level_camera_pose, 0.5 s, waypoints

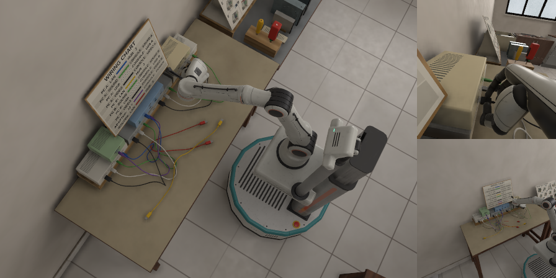R -3 1912 1028, -31 88 36, 64 -9 76, 3, tips 20 49 153, 26 84 157, 9 64 89, -14 61 80, -31 60 73. Base. Camera 1973, 5 94 33, 100 -6 0
R499978507469588536564491576003t500500500i500500500m500500500r500500500l500500500 B500500500

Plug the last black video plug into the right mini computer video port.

R497978508471588537566490575000t509528485i507470481
